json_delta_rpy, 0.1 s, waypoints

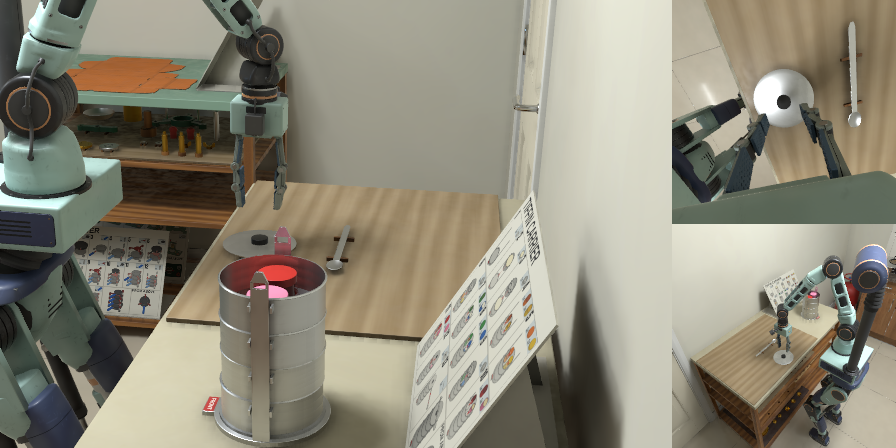R 358 178 960, -1 -1 -100, 100 3 -1, 57. Base. Camera 748 -1457 1552, -14 92 -36, 99 16 2

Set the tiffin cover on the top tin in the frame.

{"arm": {"position": {"x": 0.0, "y": -0.1, "z": -4.5}, "rotation": {"roll": 0.6, "pitch": -0.3, "yaw": -0.1}}, "base": {"forward": -0.1, "left": 0.0, "turn_left": 0.0}}
